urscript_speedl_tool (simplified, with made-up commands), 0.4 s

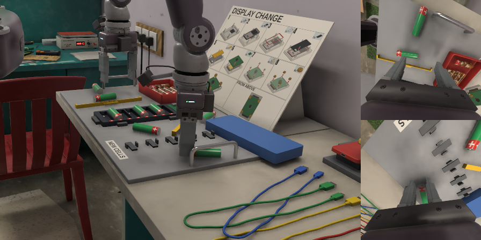R 26 331 780, -1 100 0, 0 0 100, 28. L -162 288 1162, -1 100 0, 81 0 59, 74. Base. Camera 363, 1 33 94, 100 -4 0

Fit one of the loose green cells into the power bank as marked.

right: speedl(in_tool([0.001, 0.002, 0.010, 0.02, 0.00, 0.00]), a=5)
right: rq_move(220)
left: speedl(in_tool([-0.001, -0.082, 0.008, 0.00, -0.02, -0.05]), a=5)
left: rq_move(55)
set_base([0.000, 0.000, 0.000])
